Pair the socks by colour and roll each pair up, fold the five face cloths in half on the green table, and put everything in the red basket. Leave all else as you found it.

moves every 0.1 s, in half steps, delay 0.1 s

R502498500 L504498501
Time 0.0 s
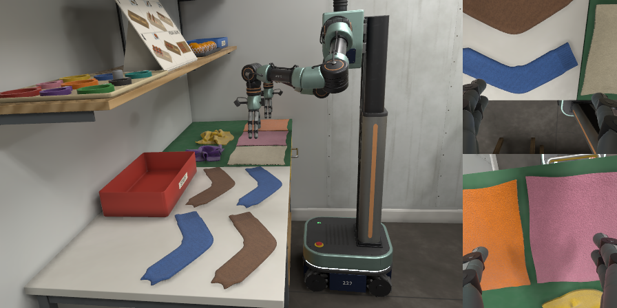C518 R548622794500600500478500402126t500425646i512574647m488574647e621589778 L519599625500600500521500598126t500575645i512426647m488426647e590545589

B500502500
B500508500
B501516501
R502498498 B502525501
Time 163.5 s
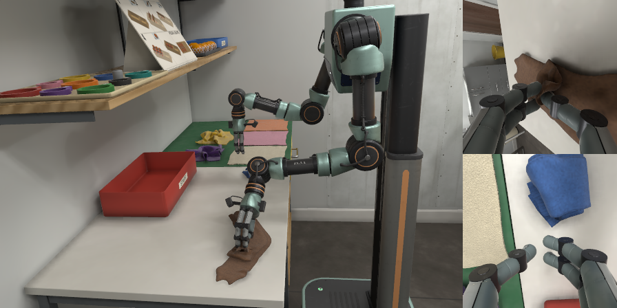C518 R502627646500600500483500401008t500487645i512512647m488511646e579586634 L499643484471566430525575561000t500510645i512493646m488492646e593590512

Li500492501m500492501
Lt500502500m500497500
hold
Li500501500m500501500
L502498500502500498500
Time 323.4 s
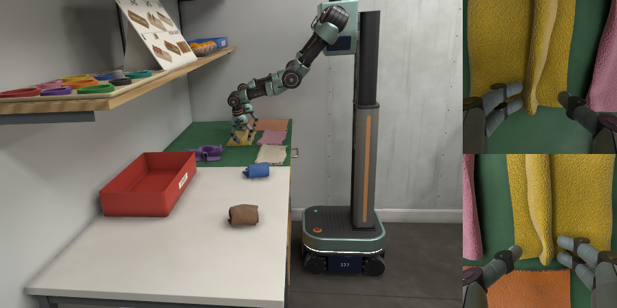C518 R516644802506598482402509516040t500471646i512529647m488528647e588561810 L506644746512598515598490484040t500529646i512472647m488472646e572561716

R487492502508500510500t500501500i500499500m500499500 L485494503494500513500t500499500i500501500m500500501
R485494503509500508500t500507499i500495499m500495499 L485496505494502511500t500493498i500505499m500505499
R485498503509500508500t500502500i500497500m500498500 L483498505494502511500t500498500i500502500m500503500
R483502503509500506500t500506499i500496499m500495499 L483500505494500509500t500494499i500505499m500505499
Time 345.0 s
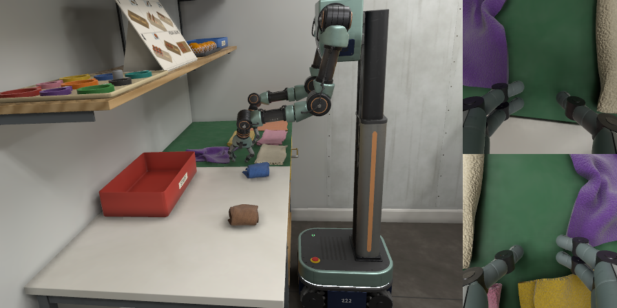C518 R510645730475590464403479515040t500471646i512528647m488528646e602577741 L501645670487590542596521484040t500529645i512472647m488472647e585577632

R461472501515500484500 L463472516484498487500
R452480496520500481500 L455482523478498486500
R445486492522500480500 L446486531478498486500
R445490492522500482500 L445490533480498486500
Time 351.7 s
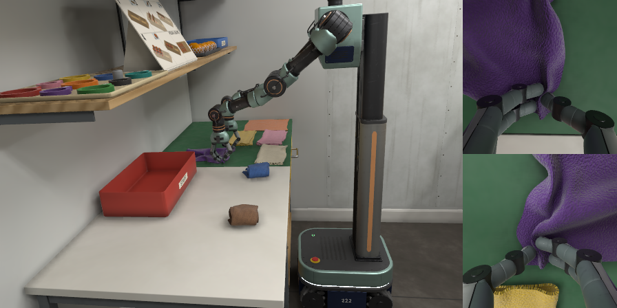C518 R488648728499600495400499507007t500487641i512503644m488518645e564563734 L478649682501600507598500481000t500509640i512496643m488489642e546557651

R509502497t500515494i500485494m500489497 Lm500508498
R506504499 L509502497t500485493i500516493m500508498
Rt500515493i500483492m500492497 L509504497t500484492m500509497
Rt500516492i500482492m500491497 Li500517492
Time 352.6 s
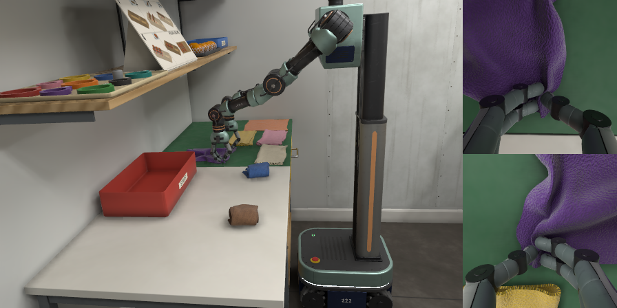C518 R489649728499600495400499507000t500489642i512502645m488507643e564562734 L478649682501600507598500481000t500509642i512497645m488492643e544556651

R506508499 Li500518491
L509508497t500482490i500518491m500510496
hold
hold
R506500499498502500500 L509500497502500498500
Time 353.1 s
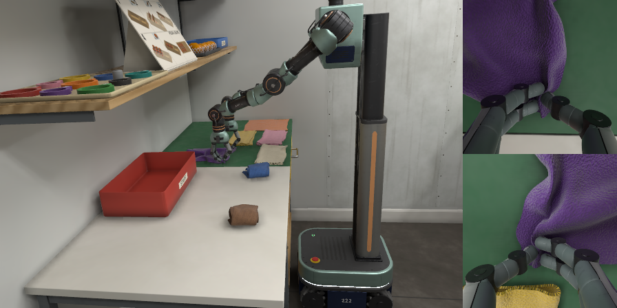C518 R489649728499600495400499507000t500489642i512502645m488507643e564562734 L478649682501600507598500481000t500509642i512497645m488492643e544555651

R508490501494504501500 L509490495504498499500
R509472506489508502500 L510470492508496499500
R513450508485510505500 L510450488514496502500t500481490i500519491m500510496
R515432509482510509500i500482491 L511434484519498505500
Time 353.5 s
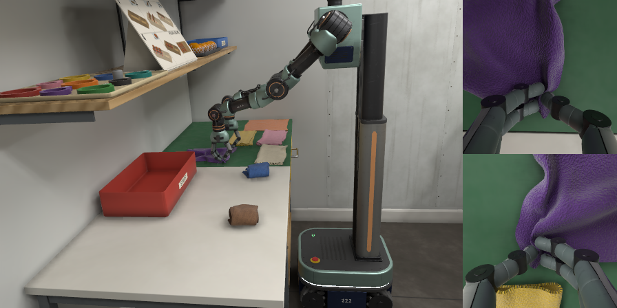C518 R489647728498600491401499510000t500489642i512502645m488506642e568566734 L479647682502599510598500482000t500509642i512497645m488493643e549562650

R517426505479506513500 L516426480521500506500
R518426501479502515500 L520424479523500506500i500519490m500510495
R520428500479498515500 L524426478523502508500t500480489
R524430500481498513500t500518491 L531428475523502508500
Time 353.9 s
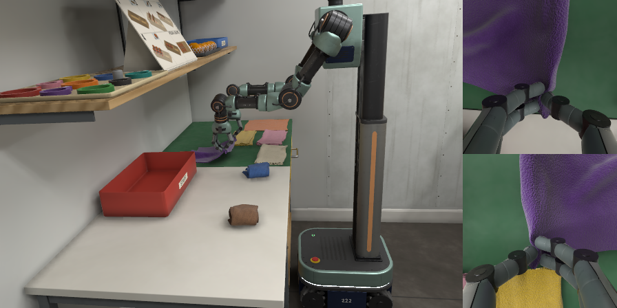C518 R492632729489597478402492516000t500489642i512502645m488506642e578573735 L481632678497597525598507484000t500509643i512498646m488494643e561572645

R527430499481498513500i500481490 L536428478521502508500
R531432497483498513500m500491496 L540432481519502507500
R533432498485498514500 L541430485517502507500
R537432496490498512500i500480490 L543432485515502509500
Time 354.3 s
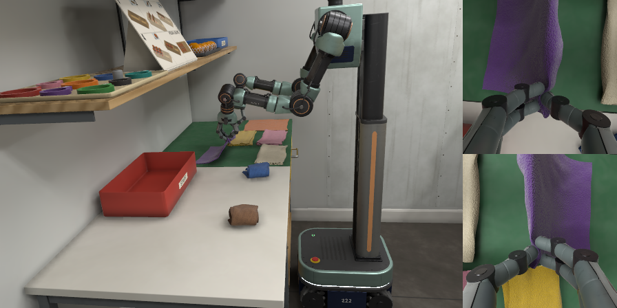C518 R497618728480592465402484516000t500489642i512503646m488506643e587578738 L488618674492592539598516484000t500509643i512497646m488494643e571578638

R540434495494498511500t500518491 L545432488510502510500
R543436496496498511500 L547434488508502510500i500520489
R548436494496498509500m500490496 L549436488507502507500
R552440495496498509500t500519491i500479489 L551440489507502507500
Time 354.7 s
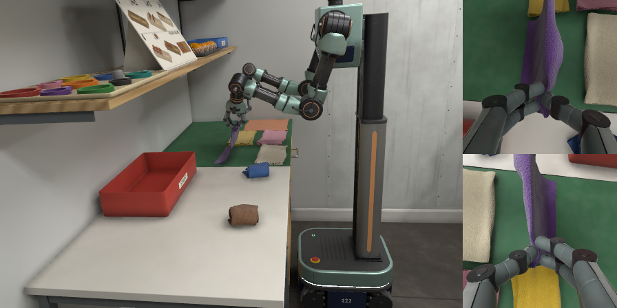C518 R504605727473588460404477516000t500489642i512503646m488506643e595581737 L496605672487588546596523485000t500509643i512497646m488494643e579582634

R554442493496498509500 L550440491507502507500
R552446493497498508500t500519490 L548444492507502507500
R546450494497498508500t500520490i500478488m500489495 L544448492505502507500
R537460496497498506500 L538458493505502505500
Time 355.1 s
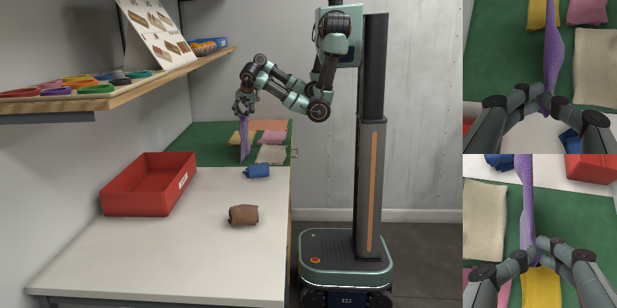C518 R516591725466584457406470515000t500490643i512503647m488506643e602583736 L508591670481584551594530485000t500509643i512497646m488494643e586583631

R531468497497500504500 L529468495
R521478498499500504500t500520489m500488494 L521478498502502502500
R514486499i500477487 L513486498502500502500
L508492499
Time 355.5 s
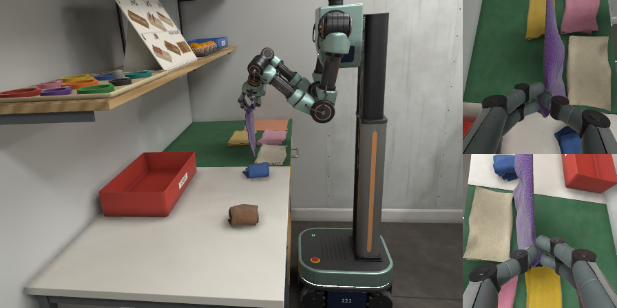C518 R522584724463582456407466515000t500490643i512503647m488506644e606584735 L514584670480582553593533484000t500509643i512497646m488494643e589584630

hold
hold
R502498500
hold
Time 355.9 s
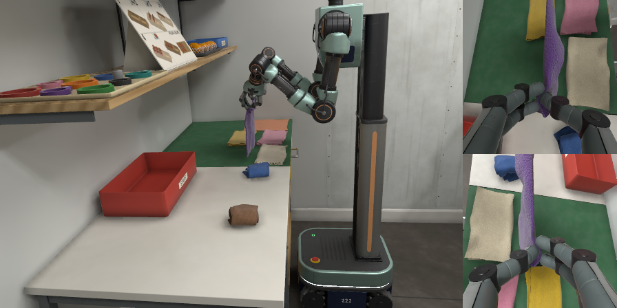C518 R523584724463582456407466515000t500490643i512503647m488506644e606584735 L515584670479582554593534485000t500509643i512497646m488494643e589584630

hold
hold
hold
hold
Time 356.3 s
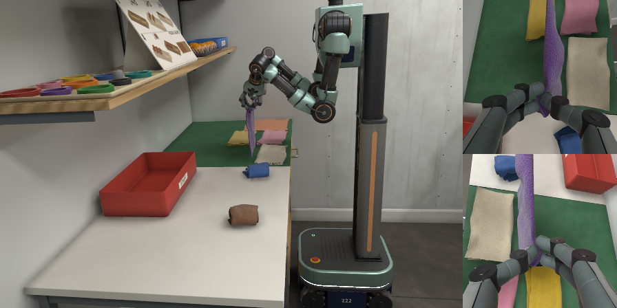C518 R523583724463582456407466515000t500490643i512503647m488506644e606584735 L515584670479582554593534485000t500509643i512497646m488494643e589584630

hold
hold
hold
hold
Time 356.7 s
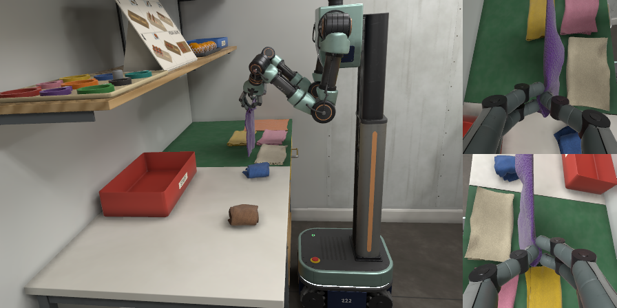C518 R523584724463582456407466515000t500490643i512503647m488506644e606584735 L515584670479582554593534485000t500509643i512497646m488494643e589584630

hold
hold
hold
hold
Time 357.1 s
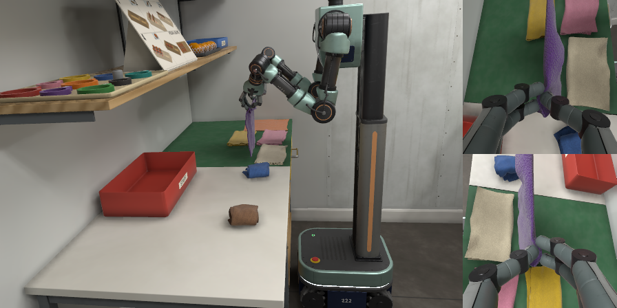C518 R523584724463582456407466515000t500490643i512503647m488506644e606584735 L515584670479582554593534485000t500509643i512497646m488494643e589584630

hold
hold
hold
hold
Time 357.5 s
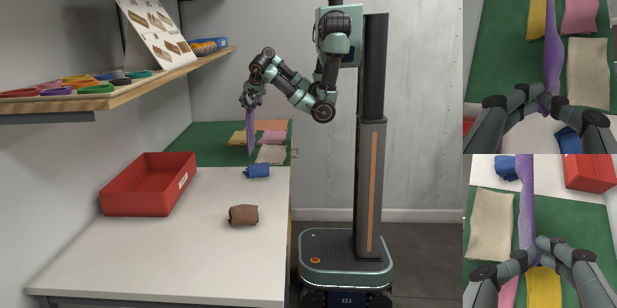C518 R523584724463582456407466515000t500490643i512503647m488506644e606584735 L515584670479582554593534485000t500509643i512497646m488494643e589584630

hold
hold
hold
hold
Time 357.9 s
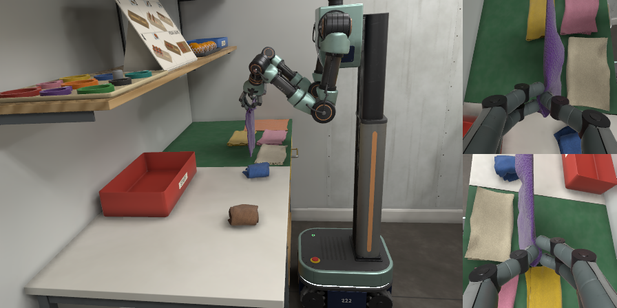C518 R523584724463582456407466515000t500490643i512503647m488506644e606584735 L515584670479582554593534485000t500509643i512497646m488494643e589584630

hold
hold
hold
hold
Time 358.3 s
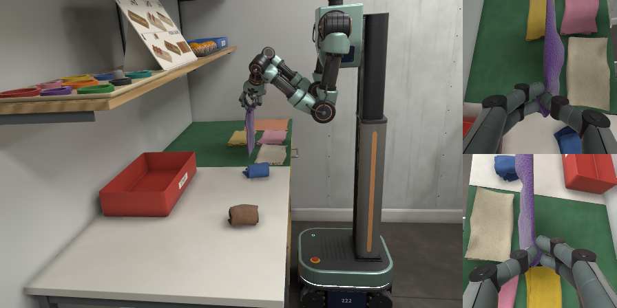C518 R523584724463582456407466515000t500490643i512503647m488506644e606584735 L515584670479582554593534485000t500509643i512497646m488494643e589584630

hold
hold
hold
hold
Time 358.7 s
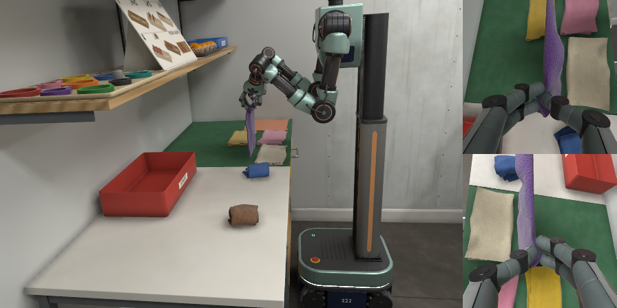C518 R523584724463582456407466515000t500490643i512503647m488506644e606584735 L515584670479582554593534485000t500509643i512497646m488494643e589584630

hold
hold
hold
hold
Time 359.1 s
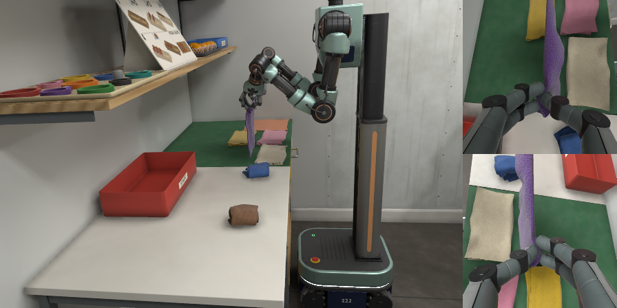C518 R523584724463582456407466515000t500490643i512503647m488506644e606584735 L515584670479582554593534485000t500509643i512497646m488494643e589584630

hold
hold
hold
hold
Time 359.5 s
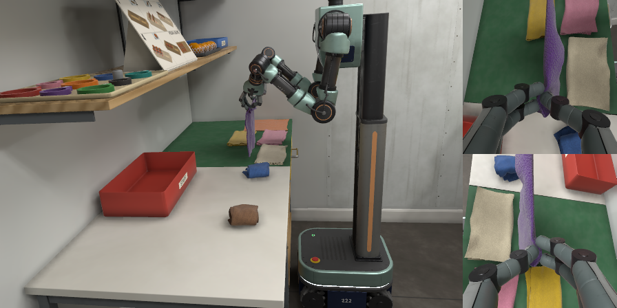C518 R523584724463582456407466515000t500490643i512503647m488506644e606584735 L515584670479582554593534485000t500509643i512497646m488494643e589584630

hold
hold
hold
hold
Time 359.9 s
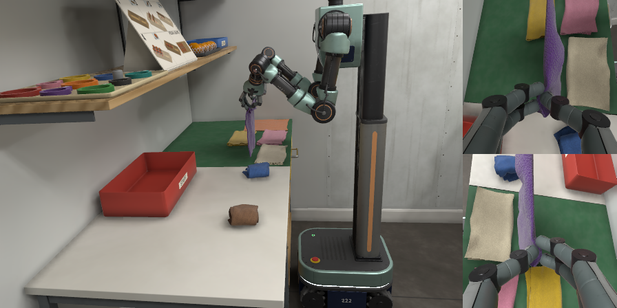C518 R523584724463582456407466515000t500490643i512503647m488506644e606584735 L515584670479582554593534485000t500509643i512497646m488494643e589584630

R500506498 L500506502
R496514497498500498500 L495514505500500498500
R488528498 L486528508
R478540500501500496500 L476540508498500498500
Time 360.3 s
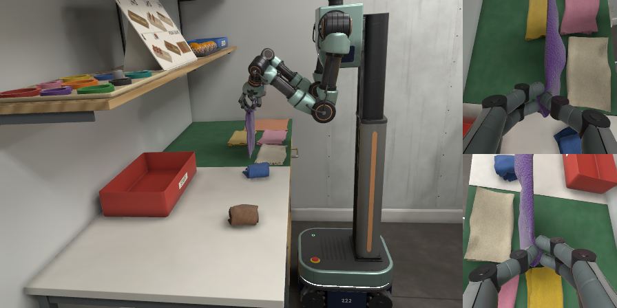C518 R522586724464582455407467515000t500490643i512503647m488506644e606584734 L514586670480582554593533485000t500509643i512497646m488494643e590584630

R469546501503502496500 L470546509497500495500
R465544504503502494500 L464544508495498495500
R462542505505502495500 L462542505494498497500
R464540508507502495500 L464538506492498499500
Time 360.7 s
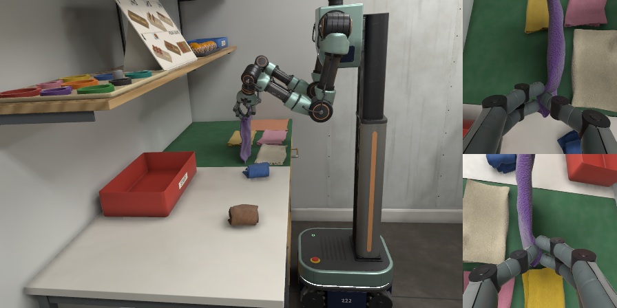C518 R515596724467584457406471515000t500490643i512503647m488506644e604583734 L507596672482584551594529485000t500509643i512497646m488494643e587584632

R464540506507502495500 L464540506492498499500
R464540506507502495500i500477488 L464540508492498499500
R462538505507504495500 L462540507490498498500
R460538505509504495500 L462538507490496498500
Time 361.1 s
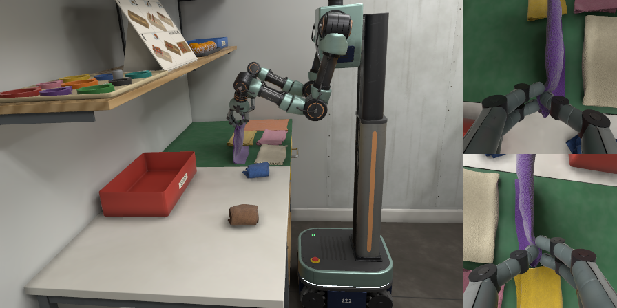C518 R507605726470587461405474515000t500490643i512503647m488506644e599582734 L498605673483587546595527484000t500509643i512497646m488494643e583582635

R460540505509502495500 L462538507490496498500
R460538505509502497500 L462538507492498499500
R460536505509502497500 L460538507490498498500
R460536505509502495500 L460536505490496498500
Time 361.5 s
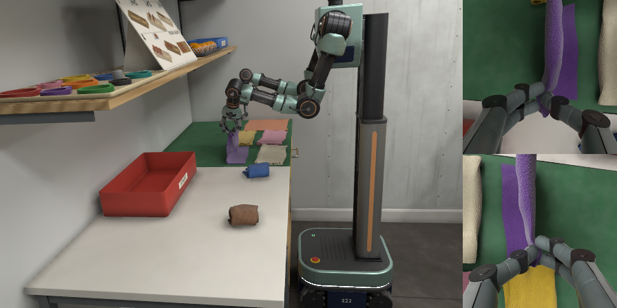C518 R498614727472590467404476515000t500490643i512502647m488506644e592580734 L490614675484590540596524484000t500509643i512497646m488494643e576580639

R460536505509502495500 L460534507490498498500
R460534505509504497500 L460534507492498501500
R464530506507504497500 L464530508492498501500
R473522505507502497500 L475522506494498499500
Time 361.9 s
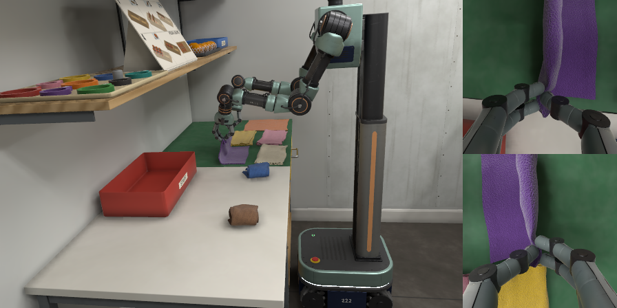C518 R490621728475593473404478516000t500490643i512502647m488506644e584576735 L482621676485593534596522484000t500509643i512497646m488494643e568577641

R483514505 L483512503496498499500
R492506501 L492506501498498502500
L498502500498500502500
hold
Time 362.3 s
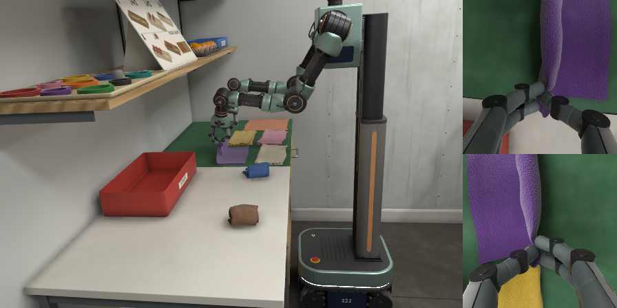C518 R485625729476594475403479516000t500490643i512502647m488506644e579574735 L477625677485594531597521484000t500509643i512497646m488494643e564574642

hold
hold
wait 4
R506500501501500496500 L508498499501498496500
R512502500497498491500 L514500499499498492500
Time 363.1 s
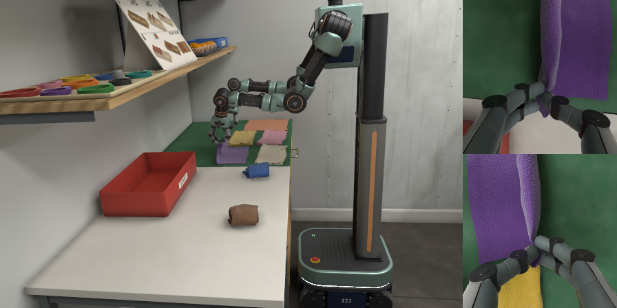C518 R486625729476594475403479516000t500490643i512502647m488506644e579574736 L477625677485594531597521484000t500509643i512497646m488494643e564574643

R522504500495498485500 L527504499501498484500
R532508502494496479500 L538508501500498476500
R536514500494496477500 L543512498501498474500
R539516497494498477500m500488494 L543516498498498475500
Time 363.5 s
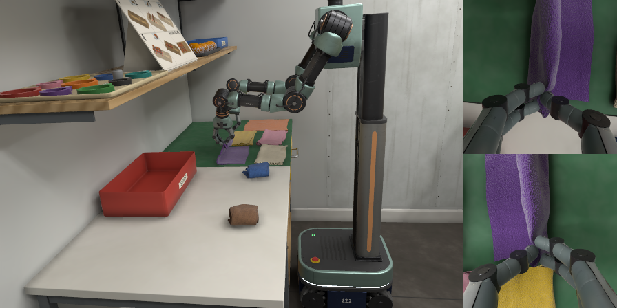C518 R491627729488595472401492514000t500490643i512502647m488506644e577573737 L483626677497595531599507486000t500509643i512497646m488494643e563574642

R541520495498498477500 L541522495496498477500
R540522495500500478500 L540522495496500479500
R538526495498500477500 L538524495496500479500
R538526495500500480500 L538526495495500481500
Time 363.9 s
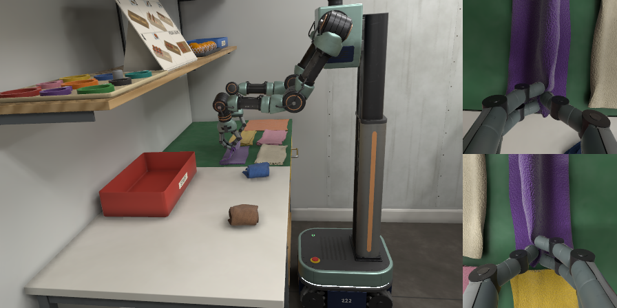C518 R499632728505595470401509514000t500490643i512502647m488506643e576572738 L492631676513595528599491487000t500509643i512498646m488494643e563574642

R538524495502498480500 L538526495493500482500
R540524493504498480500 L540524495491502482500
R538526495505498481500 L537526496491502482500
R534530494507498481500 L533528498489502484500
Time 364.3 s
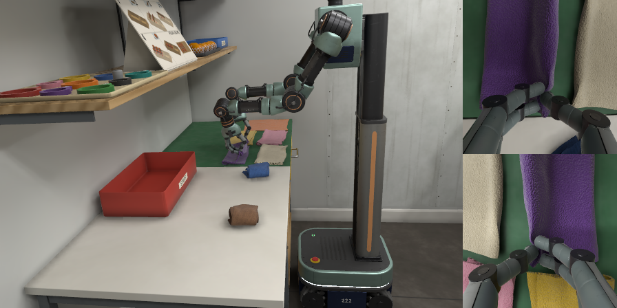C518 R507637727519594471404523513000t500489644i512502647m488506643e575572738 L500637675526594523596477487000t500509643i512498646m488494643e562573643

R519530497511496486500 L521530498486504489500
R507528497512496492500 L508530499485504495500
R500522498511496496500 L500522502488504498500
R498514500 L498512502494502501500
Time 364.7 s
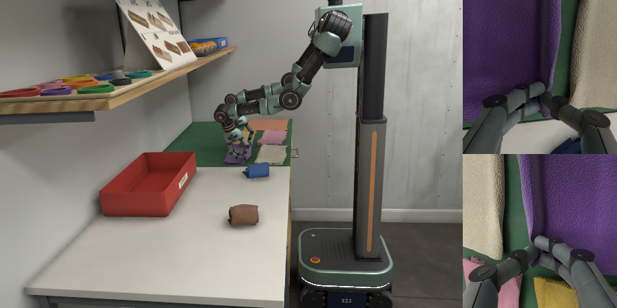C518 R511644727528593478406531513000t500489644i512502647m488505643e572569737 L503644674533594513594469487000t500509643i512498646m488494643e560571645

R498504502504500501500 L498502500
hold
hold
hold
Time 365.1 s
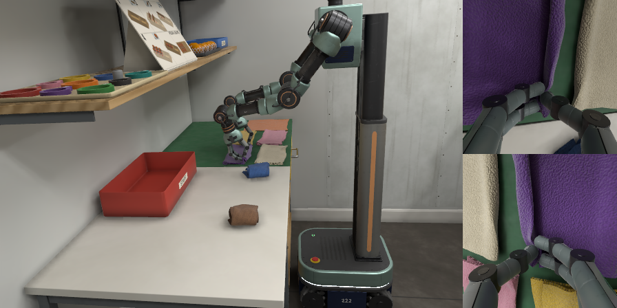C518 R510645727529594481406531513000t500489644i512502647m488505643e570568736 L503645674532594512594469487000t500509643i512498646m488494643e558570646

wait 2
L502500500
hold
R502500500
hold
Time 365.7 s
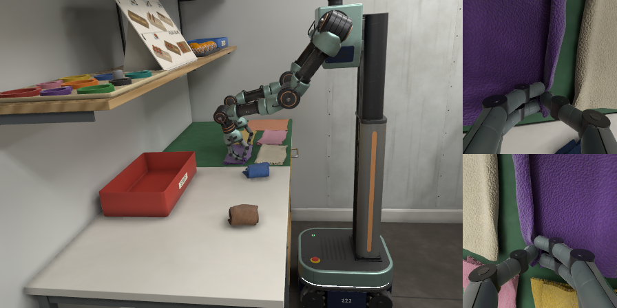C518 R510645727528594481406531513000t500489644i512502647m488505643e570568736 L503645674532594512594469487000t500509643i512498646m488494643e558570646

hold
hold
R502496500t500519490i500482490m500491496 L500498500t500483491i500516491m500508496
R502494500t500507496i500497496m500501500 L500496500t500495497i500503497m500499500
Rt500494501i500513499m500511503 L500494498t500508502i500487500m500489503
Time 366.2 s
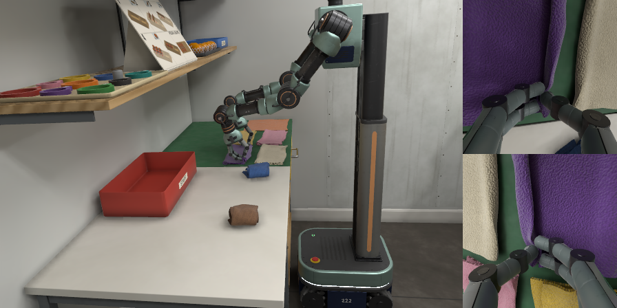C518 R510645727528594481406531513000t500489644i512502647m488505643e570568736 L503645675532594512594469487000t500509643i512498646m488494643e558570646

R502496500t500489502i500518500m500515503 L502494498t500513503i500482501m500486504
Rt500486503i500519500m500515503 Lt500515503i500481501m500486503
Rt500491501i500512500m500508501 Lt500509502i500489501m500493502
Rt500497500i500505500 L502498500t500503500i500496500
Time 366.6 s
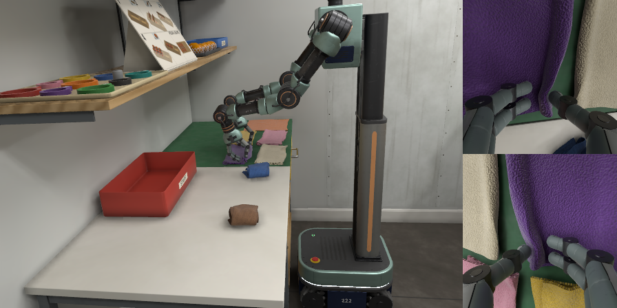C518 R510645727529594481406531513024t500479646i512519646m488519646e570568736 L502645674532594512594469487024t500521645i512480647m488480646e558570646

hold
Rt500501500i500499500 Lt500499500i500501500
Ri500499500m500502501
R502496500 Lm500499500
R500492500 L500492500
R498486502498500502500 L496488501
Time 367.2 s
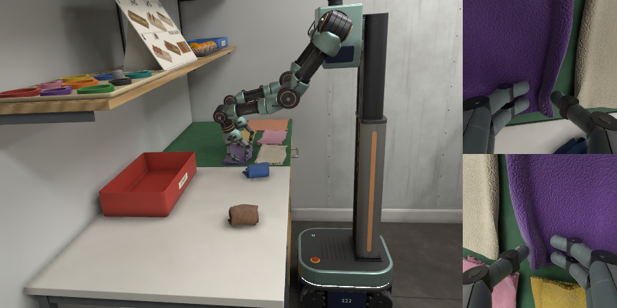C518 R510645727528594481406531513026t500478645i512521646m488521647e570568736 L502645674532594512594469487026t500522646i512479647m488479647e558570646

R493482503 L489484502502500500500
R489480504497502504500m500499500 L487482502502502502500
R483484503501502506500 L487484502501502506500
R479490502505500509500 L489490504498502510500
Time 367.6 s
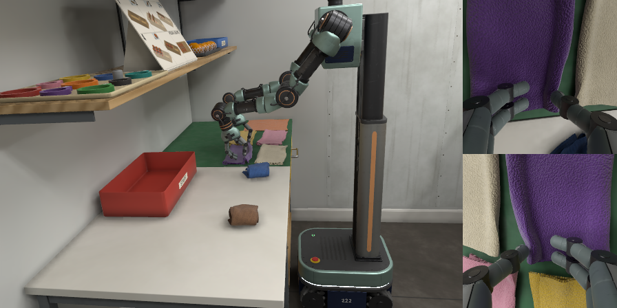C518 R507641728526594479405529513026t500478645i512521646m488522647e570568737 L500642675531594512595471486026t500522646i512479647m488479647e556569646

R479500502506498509500 L487500504496502509500
R481510503509498508500 L485508505494502509500
R486518501509498504500 L485516505491502506500
R487518502510498502500 L489520504491502505500
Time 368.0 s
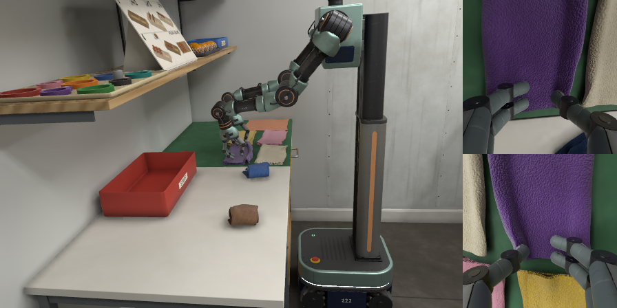C518 R503643728521596485404524514026t500478645i512521646m488521647e568566736 L496643676525596509596476486026t500522646i512479647m488479647e556568648

R494514501508498501500 L491514503493502505500
R498508500506498501500 L498508502495500503500
R500502500504498503500 L498502500497500504500
R496500499501500504500m500501500 L496500499
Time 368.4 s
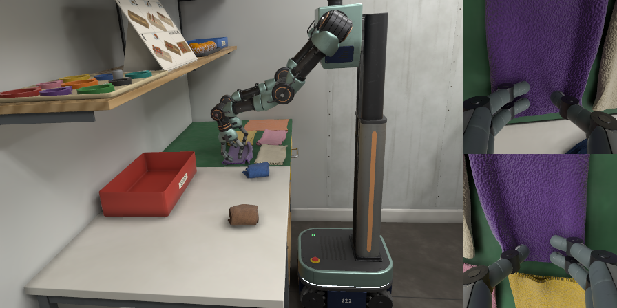C518 R501646729521597490404523514026t500478645i512521646m488520647e564563736 L494646676523597504596477486025t500522646i512479647m488479647e553565650

R490500500501500506500 L492500501501500504500m500499500
R485498503501500506500 L487500502501500506500
R483498503501500506500m500503500 L486500501501500506500
R483500503501500506500 L483498503501500506500i500499500
